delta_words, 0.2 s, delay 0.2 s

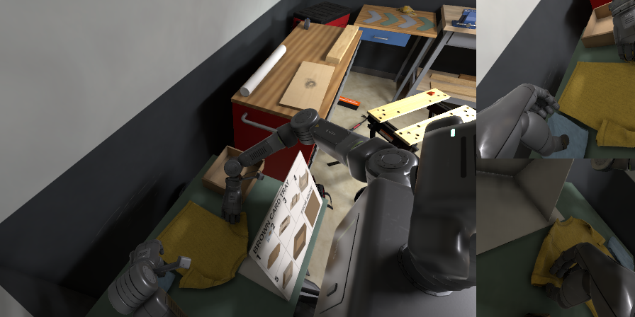R -27 875 432, 0 100 -1, -10 -1 -100, 17, tips 16 33 123, 21 64 124, 4 66 124, -13 64 122, -27 66 110. L -246 706 201, 0 100 0, 36 0 -93, 47, tips 15 -16 125, 21 -78 125, 4 -78 126, -12 -78 122, -28 -80 109. Base. Camera 1689, -2 76 65, 100 2 0

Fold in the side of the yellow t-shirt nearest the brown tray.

R down 3 near 2 tipaway 0 close 17t502523492i499485496m500491498r500496500l500496500 L right 0 open 1t500501500i500500500m500500500r500500500l500500500 B500500500
